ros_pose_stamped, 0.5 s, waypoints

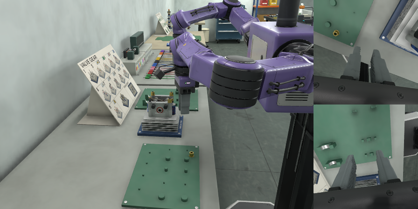R 406 -277 174, 0 -1 -100, -100 4 0, 40. L 384 122 132, 1 0 -100, 22 -98 0, 22. Base. Camera 379 941 496, 11 -91 -39, -99 -11 -3
right_pose: {position: {x: 0.4064, y: -0.2774, z: 0.1736}, orientation: {x: 0.693, y: -0.721, z: 0.001, w: 0.003}}
right_gripper: {position: 0.0400}
left_pose: {position: {x: 0.3838, y: 0.1223, z: 0.1322}, orientation: {x: -0.994, y: -0.110, z: -0.003, w: 0.000}}
left_gripper: {position: 0.0224}
base: {forward: 0.0000, left: 0.0000, turn_left: 0.000}

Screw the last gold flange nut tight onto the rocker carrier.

right_pose: {position: {x: 0.4063, y: -0.2774, z: 0.1737}, orientation: {x: 0.693, y: -0.721, z: 0.002, w: 0.003}}
left_pose: {position: {x: 0.3622, y: 0.1924, z: 0.0769}, orientation: {x: -0.794, y: -0.608, z: -0.001, w: 0.001}}
